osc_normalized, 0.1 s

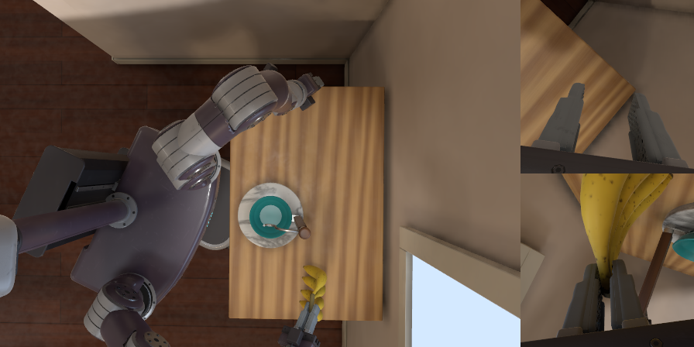R 509 -42 1006, 5 84 -55, -80 -29 -52, 13. L 242 507 1006, 24 43 -87, 44 75 49, 44. Base. Camera 245 255 2172, -2 -2 -100, 90 43 -3

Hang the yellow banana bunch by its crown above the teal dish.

[-0.063, -0.062, 0.053, -0.012, 0.009, 0.006, 0.80, 0.000, 0.000, 0.000, 0.000, 0.000, 0.000, 0.06, 0.000, 0.000, 0.000]
